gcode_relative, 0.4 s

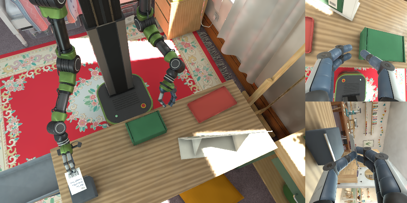R 657 -445 1010, 100 0 -4, 4 0 100, 0, tips 0 -6 144, 12 6 146, -12 5 146. L 504 161 998, 59 -18 -79, -1 -98 21, 19, tips 0 19 146, 12 -18 146, -12 -18 146. Base. Camera 961 -149 2198, -38 18 -91, 40 92 1

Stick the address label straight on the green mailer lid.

T2 G91 G1 X0.4 Y0.1 Z-0.2
